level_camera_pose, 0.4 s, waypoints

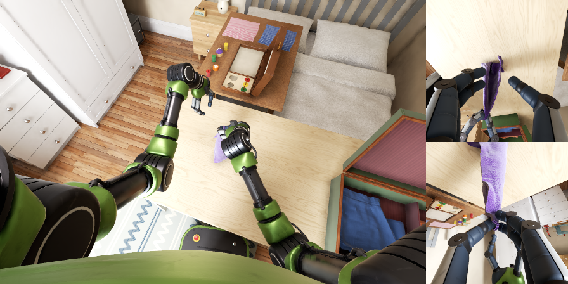R 49 741 453, -37 75 55, -83 0 -56, 0, tips 0 -10 146, 12 6 148, -12 6 147. L -35 734 561, 13 99 -11, 67 0 74, 37, tips 0 28 146, 12 -26 147, -12 -27 147. Base. Head 8 62. Camera 1029, 0 88 47, 100 0 0
R512685363463575555417500444000t500500500i500500500m500500500 L491684390513599489567500574037t500500500i500500500m500500500 B500500500 E500500

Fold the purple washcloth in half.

R517677360462579548422501437000t500531480i500474485m500475486 L492685387524595482564499577037i500499500m500499500
